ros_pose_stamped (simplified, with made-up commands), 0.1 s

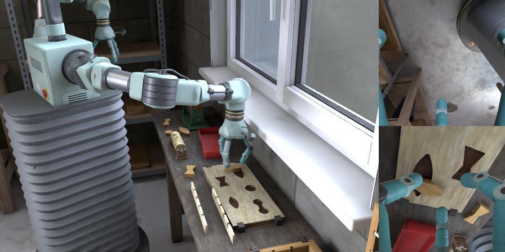R 360 -583 859, -7 0 -100, -83 56 6, 57, tips 0 -37 147, 31 18 147, -32 18 147. L 338 300 1072, 0 0 -100, 0 -100 0, 142, tips 0 82 147, 71 -41 147, -71 -41 147. Base. Camera -385 -1409 1472, 52 75 -40, 81 -59 -4
right_pose: {position: {x: 0.3603, y: -0.5832, z: 0.8594}, orientation: {x: 0.469, y: -0.883, z: -0.018, w: 0.031}}
right_gripper: {position: 0.0570}
right_thumb: {thumb_x: 0.0000, thumb_y: -0.0369, thumb_z: 0.1468}
right_index: {index_x: 0.0312, index_y: 0.0178, index_z: 0.1468}
right_middle: {middle_x: -0.0317, middle_y: 0.0184, middle_z: 0.1466}
left_pose: {position: {x: 0.3378, y: 0.2995, z: 1.0724}, orientation: {x: -1.000, y: 0.000, z: 0.001, w: 0.000}}
left_gripper: {position: 0.1421}
left_thumb: {thumb_x: 0.0000, thumb_y: 0.0820, thumb_z: 0.1466}
left_index: {index_x: 0.0711, index_y: -0.0410, index_z: 0.1465}
left_middle: {middle_x: -0.0711, middle_y: -0.0410, middle_z: 0.1465}
base: {forward: 0.0000, left: 0.0000, turn_left: 0.000}

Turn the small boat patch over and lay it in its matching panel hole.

right_pose: {position: {x: 0.3775, y: -0.5721, z: 0.8523}, orientation: {x: 0.352, y: -0.935, z: -0.023, w: 0.029}}
right_gripper: {position: 0.0565}
right_index: {index_x: 0.0303, index_y: 0.0174, index_z: 0.1463}
right_middle: {middle_x: -0.0307, middle_y: 0.0178, middle_z: 0.1461}
